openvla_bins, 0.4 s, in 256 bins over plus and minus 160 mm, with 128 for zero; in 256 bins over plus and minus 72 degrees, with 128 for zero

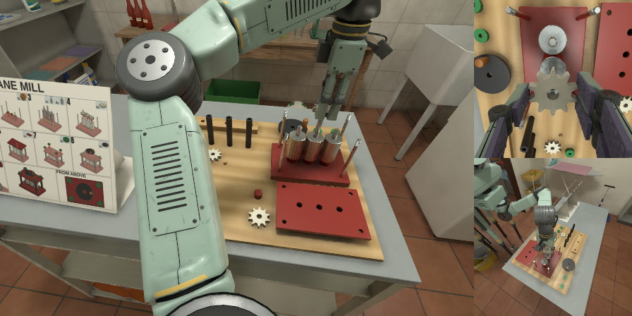R 204 -122 517, 0 71 70, -13 70 -70, 49. Base. Head -10 45. Camera 494, 0 -71 -70

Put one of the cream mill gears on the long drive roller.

128 139 140 128 128 128 84 128 128 128 128 128
